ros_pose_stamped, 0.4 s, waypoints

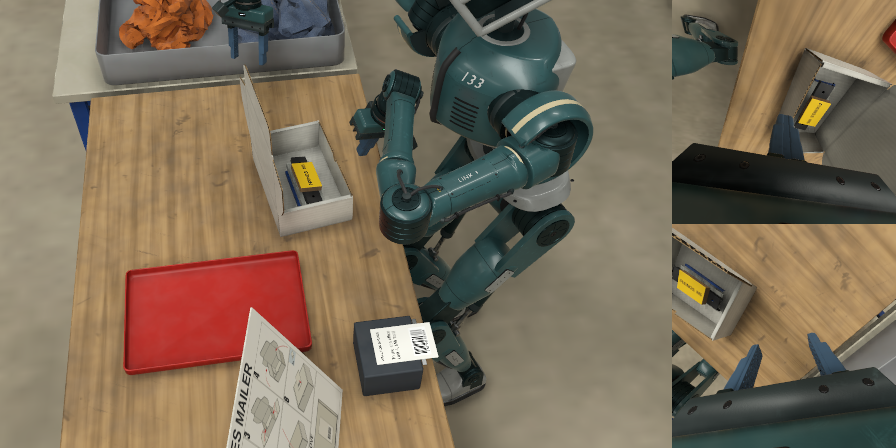R 431 -401 986, 14 22 -97, 67 -74 -8, 65. L 287 -61 938, 25 -26 -93, 97 2 26, 0. Base. Camera 800 1021 2112, -25 -59 -77, -92 38 0
right_pose: {position: {x: 0.4312, y: -0.4011, z: 0.9863}, orientation: {x: -0.926, y: -0.354, z: -0.104, w: 0.081}}
right_gripper: {position: 0.0647}
left_pose: {position: {x: 0.2874, y: -0.0610, z: 0.9379}, orientation: {x: 0.700, y: 0.690, z: 0.000, w: 0.184}}
left_gripper: {position: 0.0000}
base: {forward: 0.0000, left: 0.0000, turn_left: 0.000}

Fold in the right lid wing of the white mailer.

right_pose: {position: {x: 0.4313, y: -0.4013, z: 0.9861}, orientation: {x: -0.926, y: -0.354, z: -0.104, w: 0.081}}
left_pose: {position: {x: 0.2877, y: -0.0610, z: 0.9379}, orientation: {x: 0.700, y: 0.690, z: 0.000, w: 0.184}}
base: {forward: -0.0690, left: 0.0015, turn_left: 0.080}
